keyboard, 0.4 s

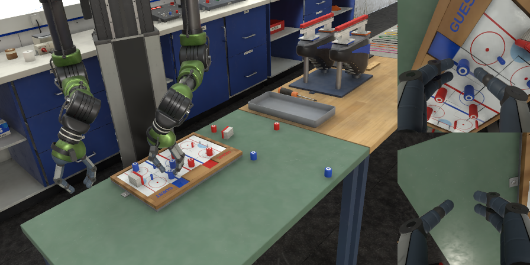R -412 591 893, 0 100 0, 82 0 57, 31, tips 0 -25 146, 12 23 147, -12 24 147. L -162 637 1011, 8 100 0, -95 7 30, 31, tips 0 24 146, 12 -23 146, -12 -24 146. Base. Camera 693, -5 46 89, 99 10 0

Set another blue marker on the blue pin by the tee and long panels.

R> d1 f1 L> d61 r16 s6 q9
